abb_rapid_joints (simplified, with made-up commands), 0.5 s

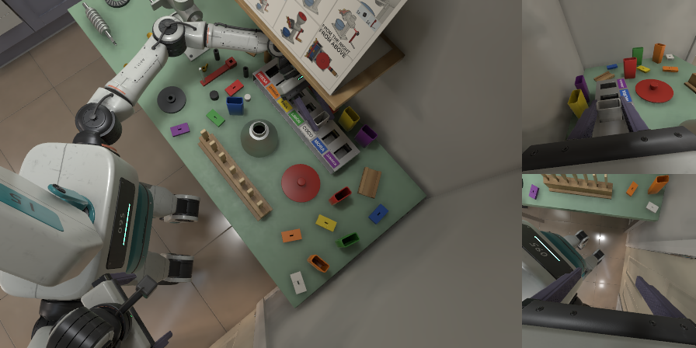R joints -11 141 64 108 154 -102 22, 250 -170 328, 0 0 -100, 64 -77 0, 128. L joints 81 67 -86 68 146 -50 -73, 639 358 84, 58 -66 -47, -75 -66 -1, 51. Torso joints 294. Camera 474 -51 1063, -1 23 -97, 100 6 0
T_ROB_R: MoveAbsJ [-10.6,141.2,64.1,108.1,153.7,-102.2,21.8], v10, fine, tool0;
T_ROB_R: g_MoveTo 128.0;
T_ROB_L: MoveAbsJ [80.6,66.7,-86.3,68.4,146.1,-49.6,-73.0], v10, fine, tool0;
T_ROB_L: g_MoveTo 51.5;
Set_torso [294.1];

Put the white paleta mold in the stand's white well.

T_ROB_L: MoveAbsJ [80.6,66.3,-86.2,67.8,146.3,-50.3,-73.2], v10, fine, tool0;
T_ROB_L: g_MoveTo 66.5;
